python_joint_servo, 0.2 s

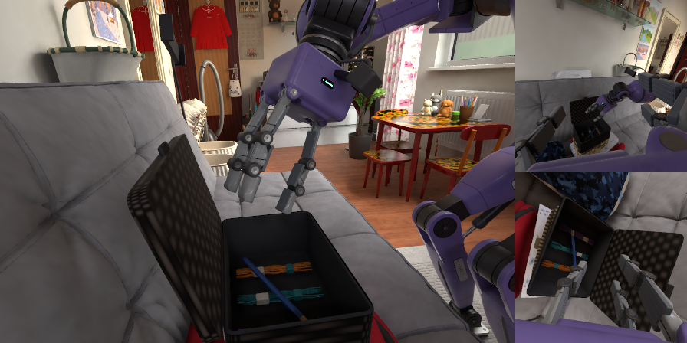R joints 105 18 -65 73 -135 68 -28, 695 253 333, 45 30 -84, 84 19 51, 55. L joints 12 37 76 129 -66 71 -11, 411 411 628, 85 -52 -7, -48 -82 32, 128. Torso joints 292. Camera 730 552 462, -8 -94 -33, -99 10 -4
right.servo_j([1.833, 0.314, -1.128, 1.266, -2.348, 1.191, -0.494])
right.gripper.move(0.055)
left.servo_j([0.211, 0.650, 1.324, 2.256, -1.144, 1.246, -0.196])
left.gripper.move(0.128)
torso.move(0.292)

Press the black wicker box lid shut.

right.servo_j([1.913, 0.297, -1.071, 1.195, -2.286, 1.250, -0.477])
right.gripper.move(0.064)
